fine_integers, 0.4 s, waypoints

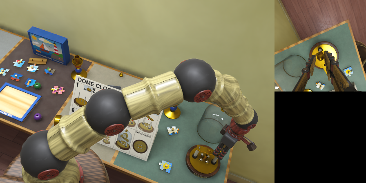R 348 -615 141, 0 0 -100, -83 55 0, 28. Base. Camera -265 -241 1245, 61 3 -79, 15 -98 9
34811,-61546,14067,-14864,27635,27,2834,0,0,0

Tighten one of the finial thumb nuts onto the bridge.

34796,-61547,14053,-14832,27649,34,1734,3,4,0
